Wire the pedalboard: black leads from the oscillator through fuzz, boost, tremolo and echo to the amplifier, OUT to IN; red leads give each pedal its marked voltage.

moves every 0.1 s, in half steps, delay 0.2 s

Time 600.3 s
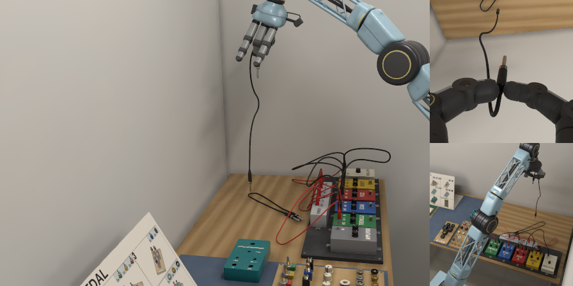C515 R534553689471595508460495408004t500485659i530607671m500513661r470603673e628554625

hold
hold
R482504473
R464506445
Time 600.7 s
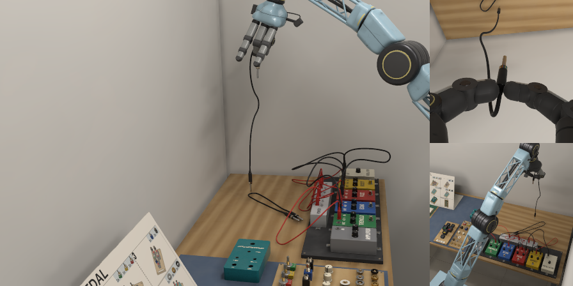C515 R534553689471595508460495408004t500485659i530607671m500513661r470603673e628554625

R457506429
R460508434
R461508436498498501500
R457508433
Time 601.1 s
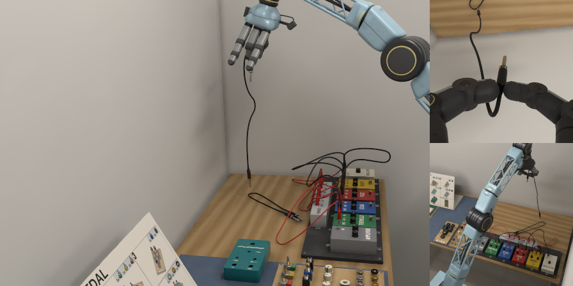C515 R527555677471596508460496408004t500485659i530607671m500513661r470603674e628551619

R458508435
R458508435
R459508437
R458510435
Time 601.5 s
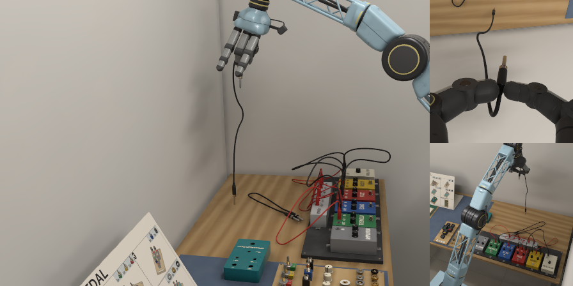C515 R518556663471596507461495408004t500485659i530607671m500513661r470603674e626549612

R460508434
R461510438498500501500
R473528461497502499500
R490546487497504497500
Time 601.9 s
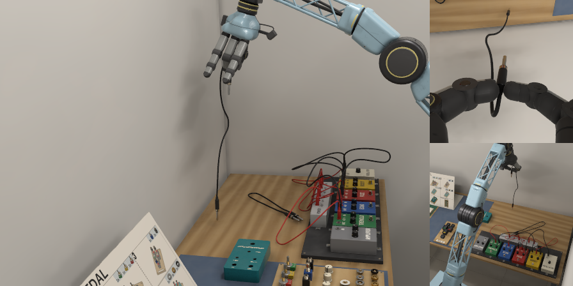C515 R508559649471596507461495408004t500485659i530607671m500513661r470603674e621550605

R513554505497506497500e536466478
R534554510498510496500e555454475
R555544512499512498500e571446477
R568536517499512498500e575448477
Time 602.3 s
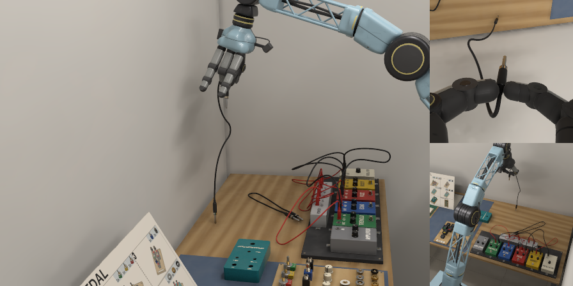C515 R508569646474596506457494410004t500485659i530607671m500513661r470603674e623547601

R573530515499512498500
R573530509499514498500
R574530506499518498500
R573530504501520497500
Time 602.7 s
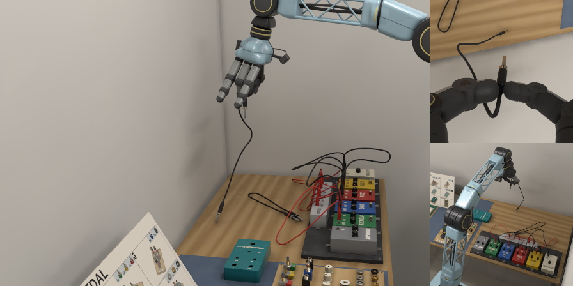C515 R522578649476597508449494414004t500485659i530607671m500513661r470603674e639536596

R572530502501520497500
R574530500501520497500
R574532500502520499500
R571534494502522499500
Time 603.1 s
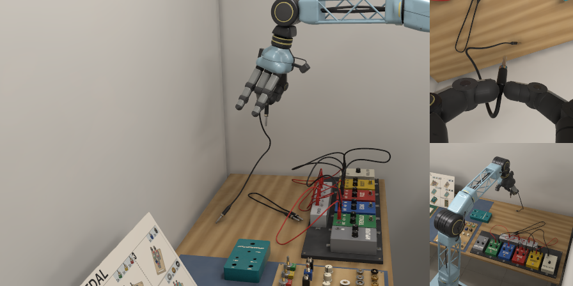C515 R539585650478597512436495423004t500485659i530607671m500513661r470603674e654528590

R570536491501524497500
R567536489500526496500
R566538488498526496500
R566540486499528498500
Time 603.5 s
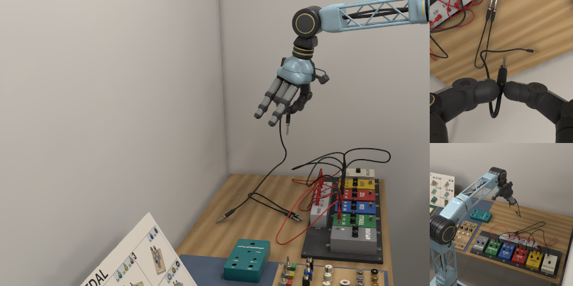C515 R554593648482597517424497435004t500485659i530607671m500513661r470603674e668523584

R567540485501528497500
R567538485501526497500
R567538483501524497500
R567538483499524498500
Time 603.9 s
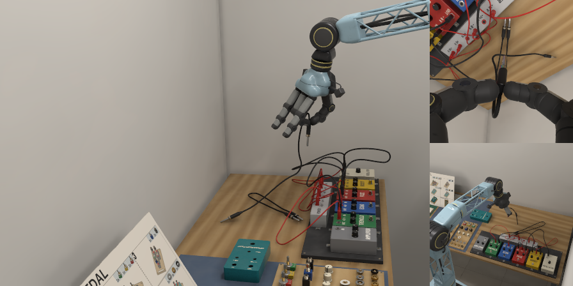C515 R569602646487597521412498453004t500485659i530607671m500513661r470603674e678521579

R565538479499522498500
R563540480499520498500
R557548481499516498500
R548556485499514498500
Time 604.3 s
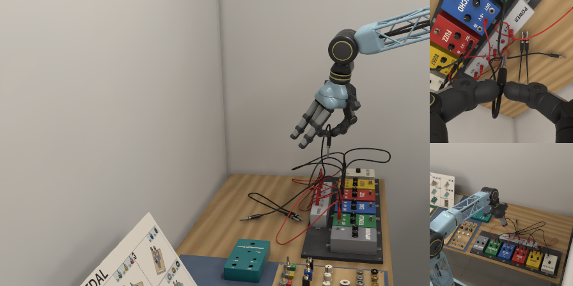C515 R584610642491597523405499469004t500485659i530607671m500513661r470603674e689520575

R530566490499510498500
R515574494
R504580498
R500578500
